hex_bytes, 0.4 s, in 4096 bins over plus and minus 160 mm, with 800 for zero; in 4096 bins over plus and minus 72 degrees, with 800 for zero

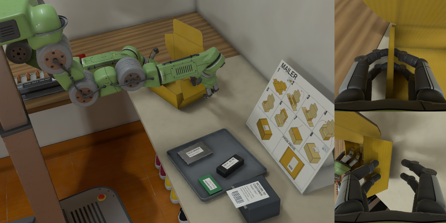R 47 1020 1548, -14 82 56, 60 52 -61, 49, tips 19 -33 146, 18 33 147, -18 33 147, -18 -32 146. L -118 1099 1811, 58 68 45, 61 0 -79, 3, tips 19 11 143, 18 -8 143, -18 -9 143, -18 10 143. Base. Camera 1134, -6 59 81, 99 10 0

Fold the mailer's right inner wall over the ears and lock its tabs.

81856E95375F8157F59C3800800800800800800800800800800800800800800800800800800FFF800800800800800800800800800800800800800800800
